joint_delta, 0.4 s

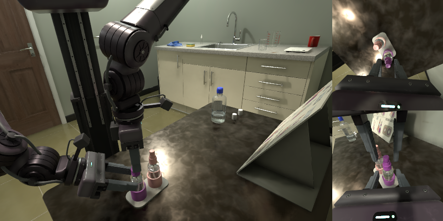R joints 22 13 -49 46 -45 16 -7, 429 50 72, 11 88 -47, 99 -13 0, 48. L joints 68 18 -112 78 -58 -15 -134, 431 72 123, 0 0 -100, 97 -23 0, 38. Torso joints 930. Base. Camera 820 2 436, -84 35 -42, 41 91 -6

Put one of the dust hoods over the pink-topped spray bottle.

R447609551651460484535500 L547673502678481476552500 B500500500
